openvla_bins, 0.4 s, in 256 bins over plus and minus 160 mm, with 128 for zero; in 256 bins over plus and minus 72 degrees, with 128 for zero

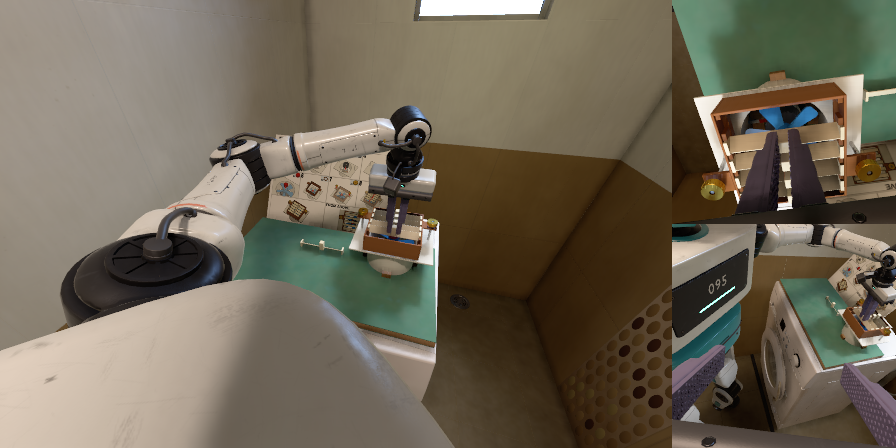R 289 118 -3, -58 14 80, 65 -51 57, 128. L 145 8 643, 6 68 73, -96 -17 24, 11. Base. Head 63 36. Camera 536, 0 -81 -58

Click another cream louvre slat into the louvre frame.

128 128 128 128 128 128 255 128 134 133 128 128 128 0 128 128 128 128 128
